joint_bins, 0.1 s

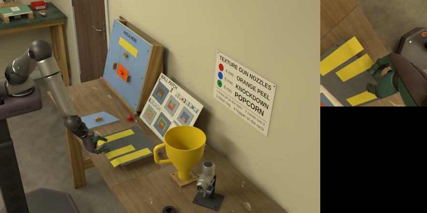R joints 74 53 4 103 59 30 36, 346 -396 103, 89 21 -41, -36 -23 -90, 22, tips 14 28 125, 23 66 125, 6 65 126, -10 41 66, -21 39 60. Torso joints 839. Base. Camera -215 -1934 1334, 42 74 -53, 87 -49 1

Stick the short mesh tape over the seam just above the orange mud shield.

134 132 128 126 133 130 129 58 128 128 128 128 128 128 128 128 128 128 128 128 128 128 128 128 128 128 128
